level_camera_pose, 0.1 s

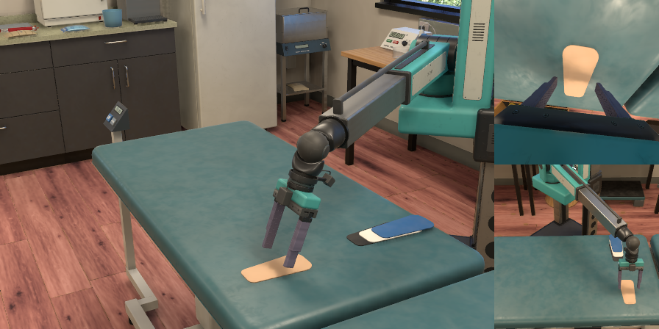R 52 755 1357, -32 94 -15, 44 0 -90, 96. Camera 799, -1 36 93, 100 3 0
R513689589468594485544500410096

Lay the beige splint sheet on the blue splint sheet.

R511691588468593484544500410096
